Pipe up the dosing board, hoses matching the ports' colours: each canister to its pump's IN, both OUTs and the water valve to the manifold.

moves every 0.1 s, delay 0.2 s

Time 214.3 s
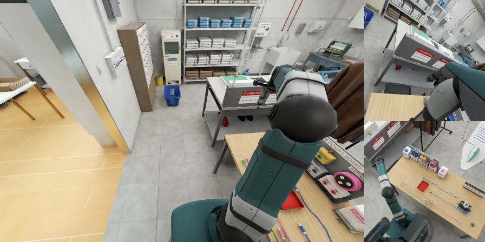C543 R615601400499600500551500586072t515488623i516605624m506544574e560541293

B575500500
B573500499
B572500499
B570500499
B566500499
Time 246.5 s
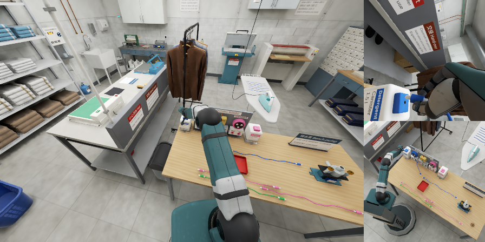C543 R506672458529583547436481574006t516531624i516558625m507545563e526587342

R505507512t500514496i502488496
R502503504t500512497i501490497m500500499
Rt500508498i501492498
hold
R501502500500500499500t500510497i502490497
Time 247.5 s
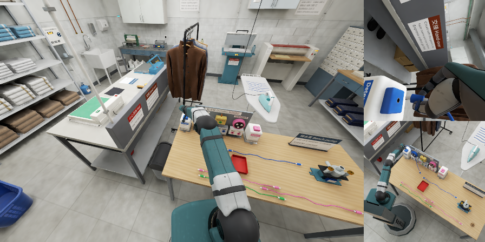C543 R509676467535579551430485570005t516532624i516558625m507545563e526596345

R500510499502495493500
hold
R500503500500499499500
hold
hold
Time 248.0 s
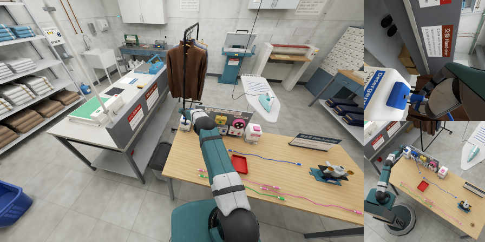C543 R509679466540572558422493563005t516532624i516558625m507545563e526597345

R500502500
R500504500
R501506500
R501507500
hold
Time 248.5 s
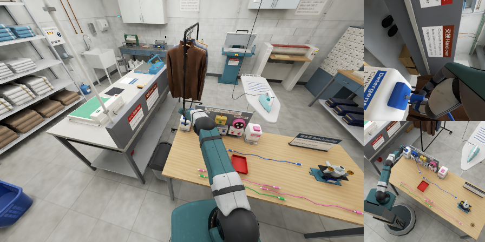C543 R509681466540571558422493562005t516532624i516558625m507545563e526598345

R500503500
Rt501521493i504480492m499500499
Rt501524491i504476490
Rt502527489i504473488
Rt502530487i502469485
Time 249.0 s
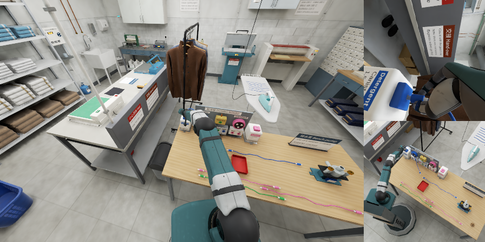C543 R508681467540571558422493562004t515533624i519559626m506545563e526599345

Rt504533485i505467482
Rt505534484i506465481
Ri507466481
R502503500500500500500t505533484i507467482
R503505499
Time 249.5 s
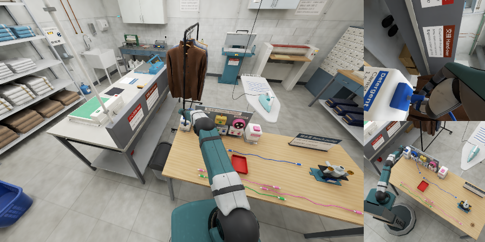C543 R509681467540571558422493562003t514533624i516558626m506545562e526599345

R503507499
R503509499
R503510499t504532486i507467483
R503508499
hold
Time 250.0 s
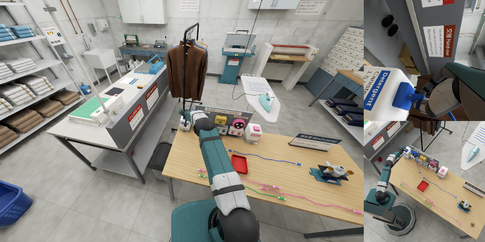C543 R509683466540571558422492562003t515534624i516559626m506545562e526599346

hold
hold
R503511499
R504515498t504535482i508463478
R505518497t504536482i508462478
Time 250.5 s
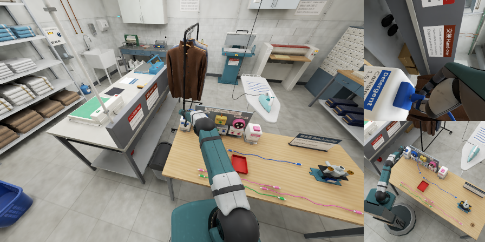C543 R509683466540571558422492562003t515534624i516559626m506545562e526599346

R505521497498501500500t505536482
R506523497t506536482
R507523496
hold
hold
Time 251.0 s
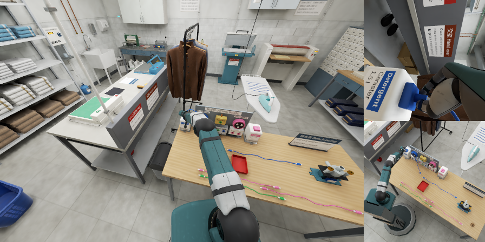C543 R510685466540570559423491563001t511538623i515562626m506545562e526601347

hold
R502509499497500499500t510528486i508459479
R500502500t509521491i507465485
R500499501t508514495i505472490
R500498500t506510497i504478493
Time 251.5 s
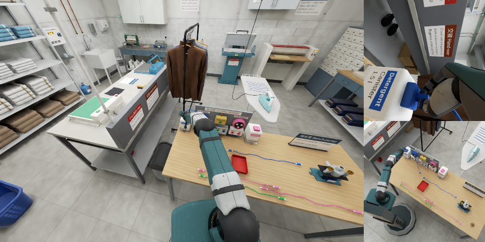C543 R509686465540571558423492563000t510539622i515563627m506545562e526600346

R501499500499500499500t505508497i503482494
Rt504507498i502485495
R501500499t503506499i501487496
Rt503505499i502488497
Rt503505499i502489497
R500500500500500500500t502504499m500500501
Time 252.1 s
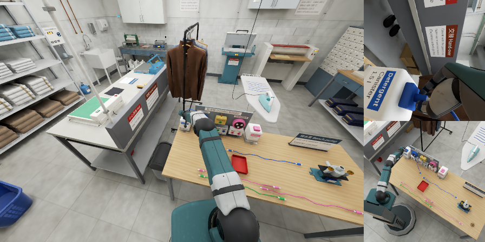C543 R509685465540572557422493563003t511536623i515562627m506545562e526600345

Rt502505499
R500501499t502504499
Ri501490497
R500501500
hold
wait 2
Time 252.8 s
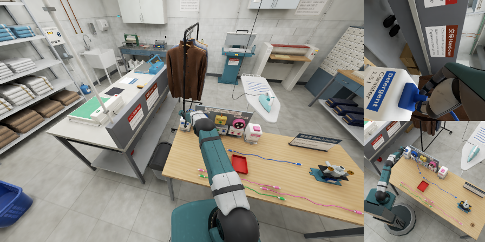C543 R509685466540572557422493562004t512535624i516562626m506545563e526600346

Rt501505498m500500501
R501501499t500503499i500496499
R501500497t500499500i500501500m500500499
R498494494t500497501i500502500m500500499
R494488490500499500500t500495500i500503499
R491479486501498500500t501491501i500508499m500499503
R489472482500498500500t503493500i500507499m500500504
R488463478500498500500t503495500i500503499m500498507
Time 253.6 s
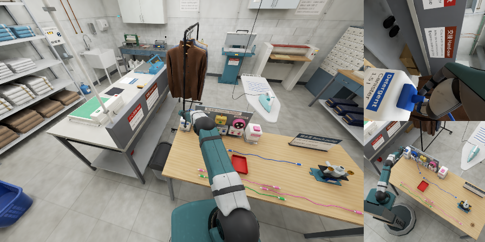C543 R508683463540572558422493562008t511532624i516564626m506545563e525596345

R491460474499499501500m500499507
R504469471497504505500m500500506
R518483470495509510500
R527498472495512513500m500500502
R530507476495514514500m500500502
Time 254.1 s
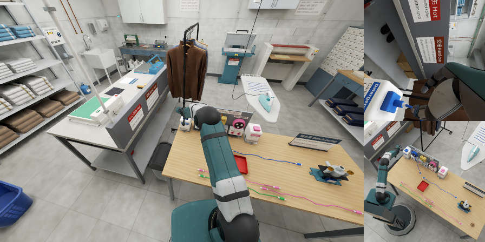C543 R504666452537573558421491561017t514525624i516570625m506543572e525576336

R530512479495514514500
R530514480494514513500
R530514480495514513500
R530515480495515513500
R529515481496515513500
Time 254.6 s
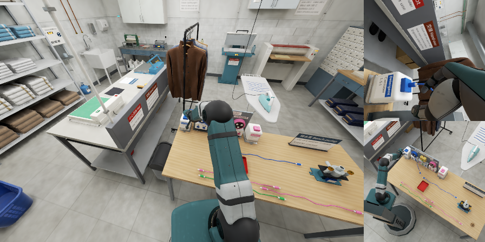C543 R518668438530585543441481579017t514525624i516570625m506543574e531567331

R528515482496515513500
R527514484497515512500
R528514485497515512500
R528514486497515512500
R528514487497515512500
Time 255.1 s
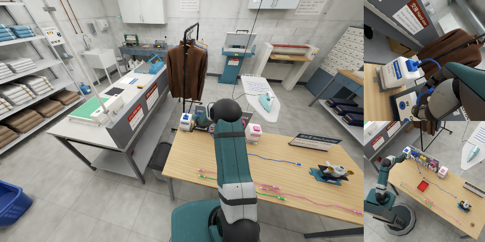C543 R531676428518594530469476592017t514525624i516570625m506543574e537565330

R528514488497515512500
R528514489498516512500
R528514491498516512500
R528514492498516512500
R529513493498516512500
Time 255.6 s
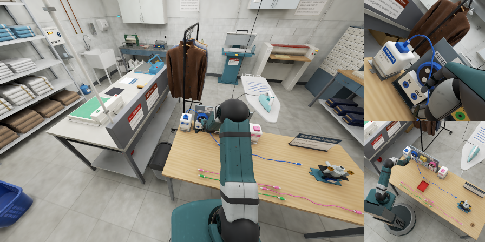C543 R544682421504597523501477597017t514525624i516570625m506543574e544565331

R530514493499516512500
R530514495499516511500
R530515496500516511500
R531515496500516511500
R531516494500516511500
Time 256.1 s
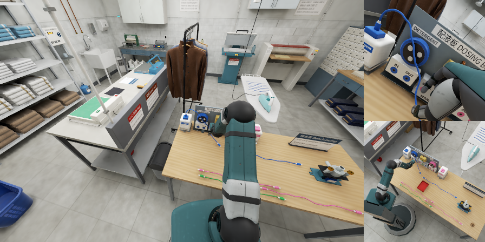C543 R560690418488597522536484592017t514525624i516570625m506543574e552570333

R532517493500516511500
R533519492500517511500
R533521492501517510500
R533525490501516510500
R531530488501514508500
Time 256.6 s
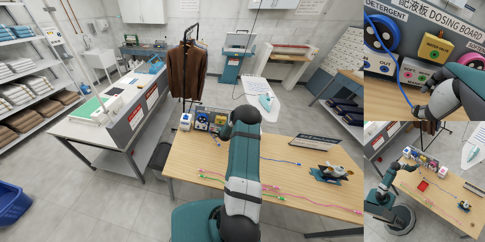C543 R575698415476593527563494577017t514525624i516570625m506543574e561576335

R527533488500511505500
R520532488500506502500
R513526491500503500500
R507515494
hold
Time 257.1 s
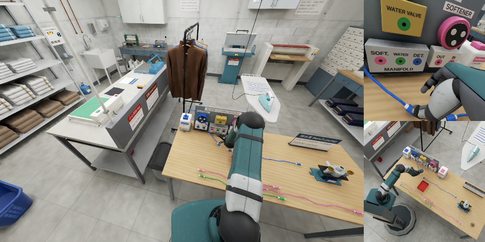C543 R587713409472590533577500564017t514525624i516570625m506543574e569587338

hold
R501501500
R500502501
R497508503
R494515506501500501500
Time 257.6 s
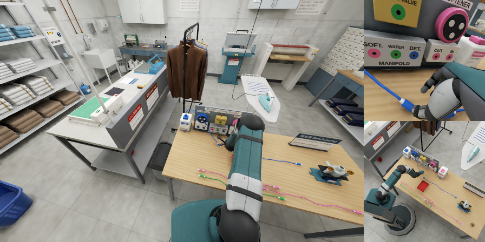C543 R588715408473590533578500563017t514525624i516570625m506543574e570588338

R493518509501499501500
R493519509
R494516508501498500500
R494514506
R496509503500499500500
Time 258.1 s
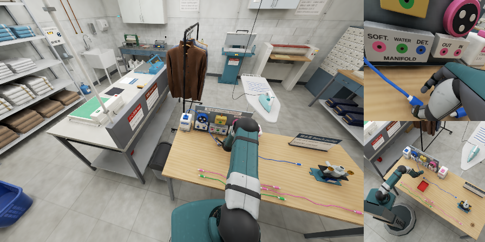C543 R585723412472590533577501564017t514525624i516570625m506543574e569595341

hold
R500501500
hold
Rt501504500i500497500
hold
Ri499497500
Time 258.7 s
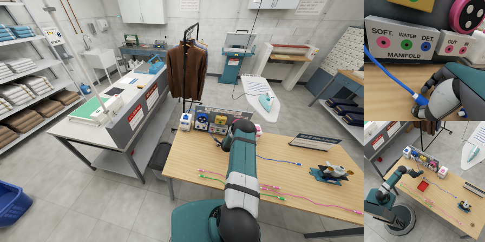C543 R584725413471590533576500565016t514526624i516570625m506543574e568599342

Rt500503500i499497500
Ri500497500
Rt500503500i500496500
Ri500496500
Rt500503500i500496500
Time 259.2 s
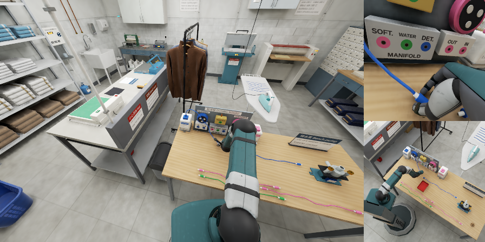C543 R584725413471590533576500565009t515530624i515565625m506543574e568599342

Ri500496500
Rt500503500i501496500
Rt500501500i500499500
Rt501504499i501496499m500500498
Rt501508497i501492497m500500497
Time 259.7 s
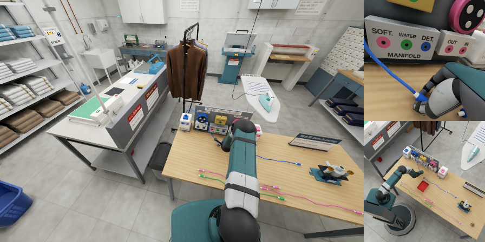C543 R584725413471590533576500565005t515532624i516561626m506543574e568599342

Rt501509497i501491497m500500497
Rt500510497i501490497m500500497
Rm500500497
Rm500500497
Rm500500497
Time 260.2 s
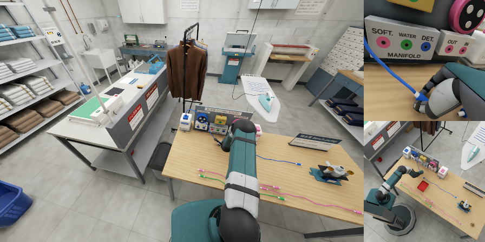C543 R584725413471590533576500565003t515533624i516560625m506544571e568599342

hold
R500501500500499499500t501508498i501492498m500500497
R499501503497495497500t501507498i501494498m500500497
R498501505494490494500t502505499i501495498m500500497
R497500507492487491500m500501498
R496500507492485490500t501504499i501496499m500501500
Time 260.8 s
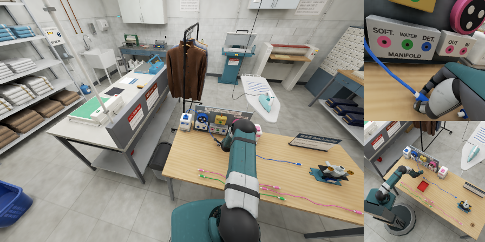C543 R584726413472591531574500567004t515533624i516560625m506544566e568599342

R496500507492485490500t500504499m500500501
R496501506493485490500i500497499m500500502
R495501506493484490500
R495501506494484490500m500500502
R495501506495484490500
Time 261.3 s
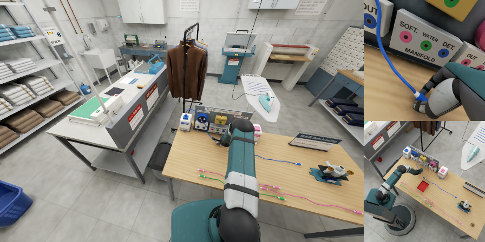C543 R583726416483598513555499583005t516533624i516560625m506544565e566598343

R496501505496484489500t500503499
R496501505496483489500
R495501505497484489500m500500501
R495501505498484489500
R495501504499484489500
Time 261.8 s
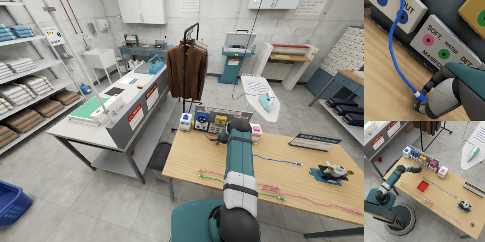C543 R581726418500600501528499596005t516533624i516561625m507544567e563600344

R495501504499484489500
R495501504499484488500
R495502504500484488500
R495502504501484488500
R495502504502485488500
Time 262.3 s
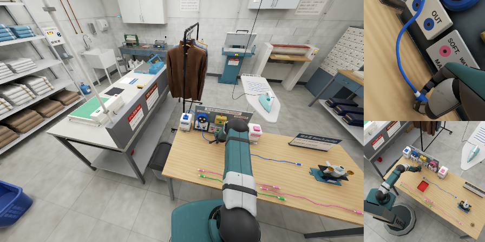C543 R580726421520598501500499600005t516533624i516561625m507544568e561600344

R495503503502485487500
R495503503503485487500
R495504503504486487500
R495504504505487487500
R495504504506487486500
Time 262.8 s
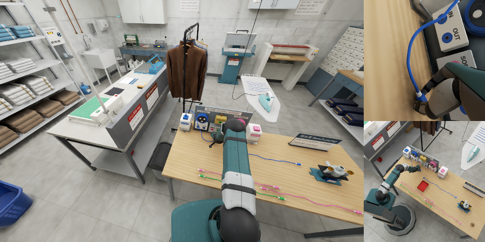C543 R578726423542590514470500595005t515533624i516560625m507544568e558602346

R495504504507488486500
R495504503507488486500
R495504503508489486500
R495505504509490486500
R495504504510491486500
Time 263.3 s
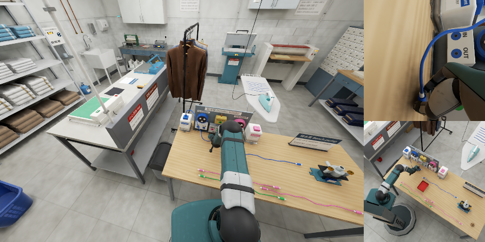C543 R576727426556577532451500587005t515533624i516560625m507544568e556605346

R495504504510492486500
R497503503507495491500i500499500
Rt500501500
hold
hold
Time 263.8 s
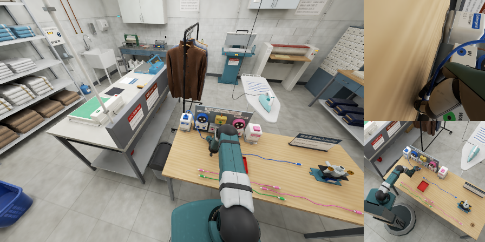C543 R575727428565556551438500579001t515535623i516557624m507544568e555613347

R500500500t500501500i500499500
R499498500t500504499i500496499m500500499
R497490500500499500500t500505499m500500497
R494482501499498499500i500496499
R492472503497497497500t500503499i500497499m500500497
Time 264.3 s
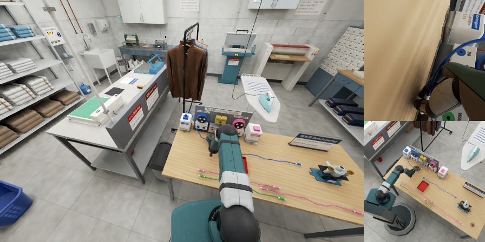C543 R574726428565556551438500579000t516537623i516555624m507544567e554611347

R490466503494495495500m500501498
R486466503492493493500t500503499i500497499
R483472502490491491500t499498502i499502502m499499511
R479481501489489490500
R475488500490488490500t500500502i500500502
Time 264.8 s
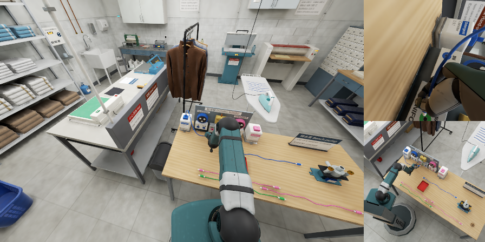C543 R570712429565555552433509574000t516540622i517553623m507545563e551597346

R472493499490488491500t500503501i500497501
R470495499490487491500t500505500i501495499
R469495498491487491500t500506500i501493498
R469497497491487491500t500504499
R469497497491486492500t501512496i502491497m501500498
